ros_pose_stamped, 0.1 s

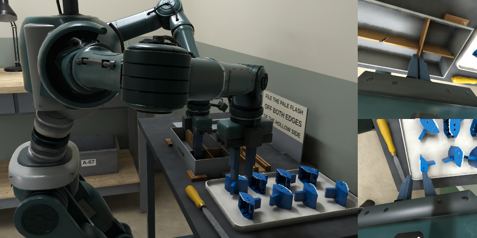R 366 -338 114, 0 1 -100, 100 9 0, 24. L 359 -61 51, -1 0 -100, -1 -100 0, 2. Base. Camera 42 -955 451, 27 92 -30, 96 -28 1
right_pose: {position: {x: 0.3661, y: -0.3379, z: 0.1142}, orientation: {x: -0.674, y: -0.738, z: -0.004, w: 0.003}}
right_gripper: {position: 0.0244}
left_pose: {position: {x: 0.3594, y: -0.0613, z: 0.0511}, orientation: {x: 1.000, y: -0.007, z: -0.004, w: 0.001}}
left_gripper: {position: 0.0020}
base: {forward: 0.0000, left: 0.0000, turn_left: 0.000}

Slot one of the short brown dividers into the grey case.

right_pose: {position: {x: 0.3662, y: -0.3380, z: 0.1141}, orientation: {x: -0.674, y: -0.738, z: -0.004, w: 0.003}}
left_pose: {position: {x: 0.3594, y: -0.0614, z: 0.0511}, orientation: {x: 1.000, y: -0.007, z: -0.004, w: 0.001}}
left_gripper: {position: 0.0179}
base: {forward: -0.0002, left: 0.0000, turn_left: 0.000}
